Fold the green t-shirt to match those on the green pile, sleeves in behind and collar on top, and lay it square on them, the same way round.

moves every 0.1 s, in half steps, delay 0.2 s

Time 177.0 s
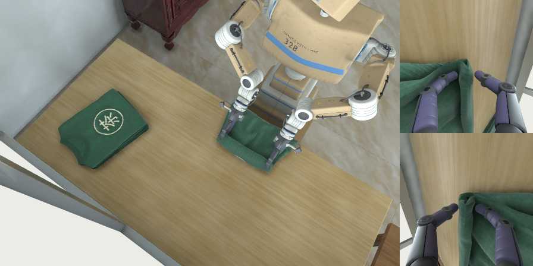C567 R528823386459570441539572558035t500475646i500527646e530743465 L577823353460569440462428443035t500525646i500474646e649742385

R498494500t500496500i500510500 L500494500t500505500i500490500
R498494498 L498494500
R498494498t500495500i500510501 L498494498t500505500i500491500
R500494500
R500494500i500507501 L500494500
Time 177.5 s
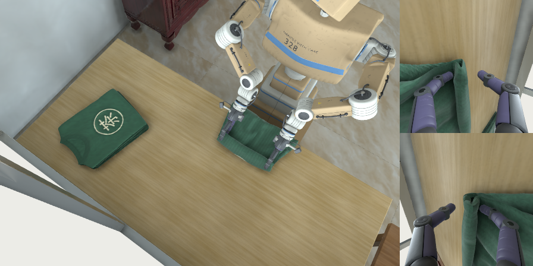C567 R527822385460570441539572558048t500470646i500534646e530743465 L576822352460569440461428442049t500531646i500465646e649741385

Ri500505501 Li500496501
Ri500503501 Li500497501
R500498502i500502500 Li500498501
Ri500501500 Li500499501
Rt500502500i500501500 Lt500499500i500499500
R506492508498500500500t500505499i500493499 L504492506t500495499i500507499
R510486514496498500500t500499500i500497500 L510486514500502502500t500501500i500503500
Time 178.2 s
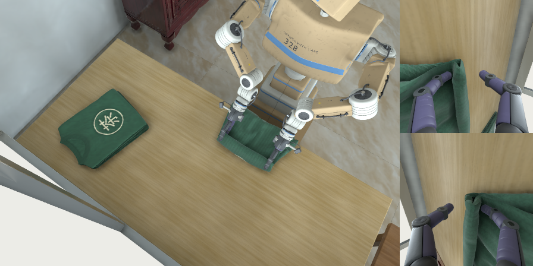C567 R527821385460570441539572558054t500467646i500537647e530742465 L576821351460569440461428442054t500533646i500463647e649741385

R515480520i500499500 L513480524498502504500
R521476527496498502500t500495500i500503500e498480508 L517476531498502506500t500505501i500497501
R527476531494496502500t500496500i500503500e498478508 L519476535498504506500t500504500i500497500
R529478533492496500500t500495500i500504500 L519478537498504506500t500505500i500496500
R531482533490494500500 L519482541496506508500
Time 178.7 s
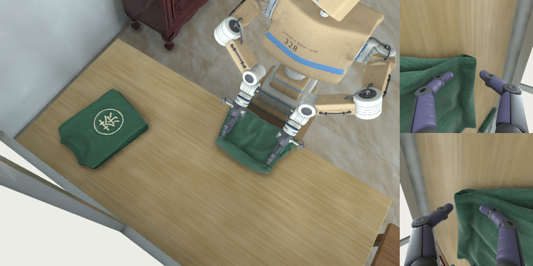C567 R531817389460568438538574556053t500465646i500535646e529739466 L579817356456567440463426444053t500535646i500466647e652738385

R531484531488492502500t500496500i500504500 L517484543494508512500t500504500i500496500
R533486529486492502500t500497500 L515484542492508512500
R535486529486492502500t500496500i500504500 L513486542492508512500t500504500i500496500
R537488529486492502500 L513488544494508512500
R535490527488494504500t500497500i500503500 L511492544494506512500i500497500e484504508
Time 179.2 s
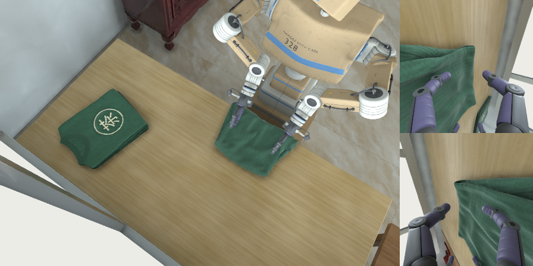C567 R539813397464560428534580550063t500460646i500539646e527736468 L583813367447560440466420450063t500540646i500461647e655735384

R529494521490496504500 L509494536494504510500e480502511
R522496515492496502500t500499500 L505494526496504506500t500501500
R512496508 Li500499500
hold
L502498504
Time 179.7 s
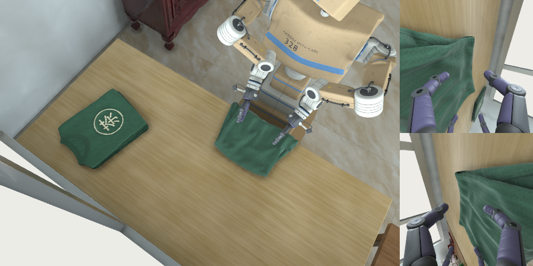C567 R547811402468552421530585544069t500456646i500542646e531737465 L585811376439552441471415456069t500543646i500458647e651736385

hold
hold
B499500500
B492500500
B478500500
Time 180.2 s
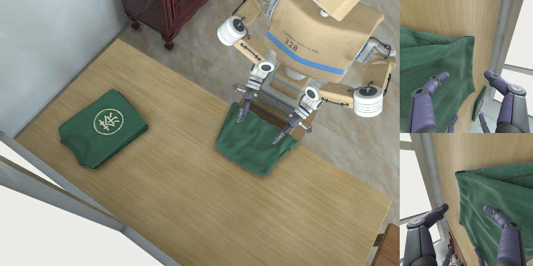C567 R547811402467552421530585544069t500456646i500542646e532737465 L585811376439552441471415456069t500543646i500458647e651736386

B463500500
B451500500
B444501500
B442501500
R502500502 B447500500
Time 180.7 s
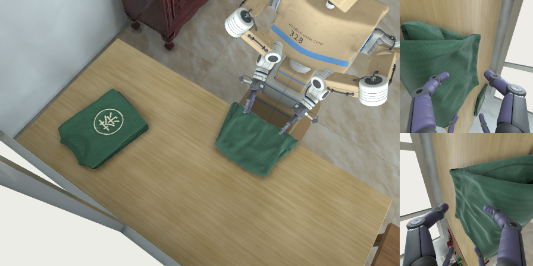C567 R556811416467552421529585544069t500456646i500542646e540737476 L594811390439552441471415456069t500543646i500458647e658736398

L498500500 B456500500
B468500500
B484500500
hold
hold
